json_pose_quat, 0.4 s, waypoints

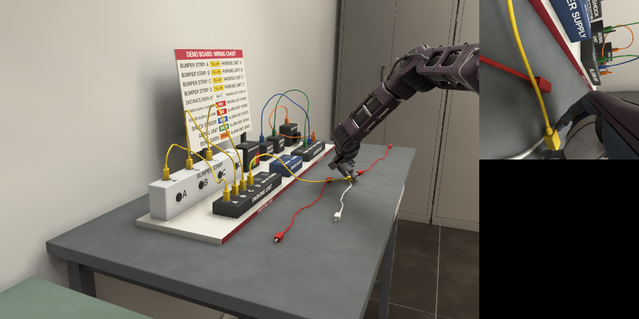R 127 -729 14, -55 -14 -82, 28 -96 -2, 16, tips 13 19 105, 12 59 106, 6 36 62, -8 34 55, -18 32 50. Base. Camera 552 448 396, -6 -96 -26, -100 7 -1
{"arm": {"position": [0.127, -0.729, 0.014], "rotation": [0.031, 0.945, 0.138, -0.296], "gripper": 0.016, "thumb": [0.013, 0.019, 0.105], "index": [0.012, 0.059, 0.106], "middle": [0.006, 0.036, 0.062], "ring": [-0.008, 0.034, 0.055], "little": [-0.018, 0.032, 0.050]}, "base": [0.000, 0.000, 0.000]}

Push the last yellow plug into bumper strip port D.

{"arm": {"position": [0.129, -0.729, 0.013], "rotation": [0.030, 0.945, 0.139, -0.296], "gripper": 0.007, "thumb": [0.013, 0.025, 0.105], "index": [0.012, 0.053, 0.106], "middle": [0.006, 0.037, 0.062], "little": [-0.018, 0.033, 0.049]}}
